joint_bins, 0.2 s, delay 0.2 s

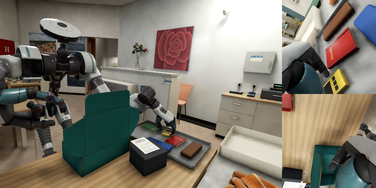R joints 109 55 -61 79 118 -93 145, 813 -294 1085, 24 93 -28, -42 -16 -89, 37, tips 22 18 153, 21 98 154, 8 54 93. L joints 67 14 -13 95 -14 -98 6, 842 320 855, -9 42 -90, -98 -22 0, 34, tips 22 -21 153, 21 -95 155, 8 -55 93. Torso joints 385. Camera 1272 -435 1238, -64 74 -20, 74 67 7

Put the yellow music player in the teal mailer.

128 128 128 128 128 128 128 81 128 128 128 128 128 128 128 128 128 128 128 128 128 128 128 128 73 128 128 128 128 128 128 128 128 128 128
